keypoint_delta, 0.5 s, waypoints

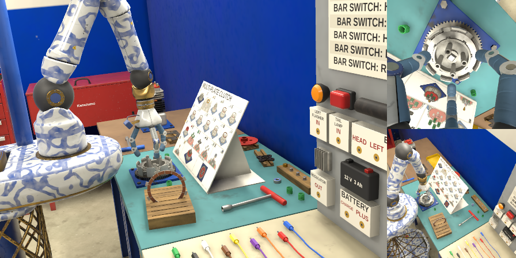R -180 468 1383, 3 100 -7, -38 7 92, 79, tips 0 -46 147, 44 26 147, -40 23 146. Base. Camera 1355, -2 28 96, 100 9 0

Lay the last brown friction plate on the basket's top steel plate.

R514449442494501514505499488t500509500i492494499m507496500 B500500500
